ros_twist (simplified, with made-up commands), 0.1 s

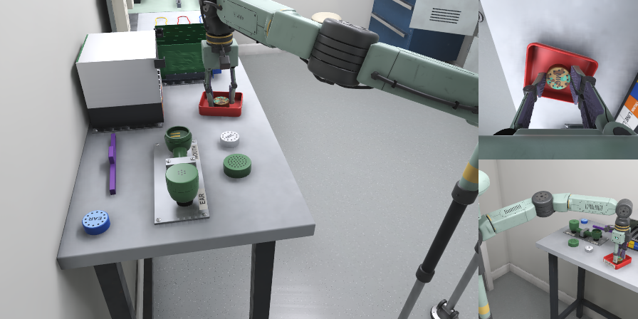R 560 -586 32, 0 0 -100, 96 -27 0, 43. Base. Camera 925 256 514, -36 -72 -60, -90 44 0

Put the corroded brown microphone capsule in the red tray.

twist: {linear: {x: 0.000, y: -0.001, z: 0.003}, angular: {x: 0.00, y: 0.00, z: 0.00}}
gripper: {position: 0.055}
cmd_vel: {linear: {x: 0.000, y: 0.000}, angular: {z: 0.00}}
